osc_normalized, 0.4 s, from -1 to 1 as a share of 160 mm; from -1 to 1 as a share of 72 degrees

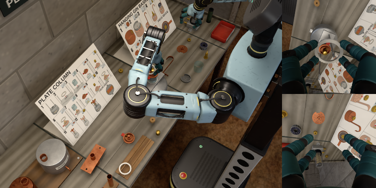R 469 -351 244, 32 -10 -94, 90 34 27, 58, tips 19 -37 131, 19 37 131, -19 37 131, -19 -37 131. L 438 90 307, 11 -3 -99, 90 42 9, 40, tips 19 28 131, 19 -29 131, -19 -29 131, -19 28 131. Base. Camera -19 843 1358, 32 -48 -82, -83 -56 0

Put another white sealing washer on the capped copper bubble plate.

[0.001, -0.008, -0.003, 0.000, 0.000, 0.000, -0.04, 0.000, 0.000, 0.000, 0.000, 0.000, 0.000, 0.000, 0.000, 0.000, 0.000, 0.000, 0.000, 0.125, -0.343, -0.120, 0.020, 0.058, 0.040, 0.55, 0.000, 0.000, 0.000, 0.000, 0.000, 0.000, 0.000, 0.000, 0.000, 0.000, 0.000, 0.000, 0.000, 0.000, 0.000]
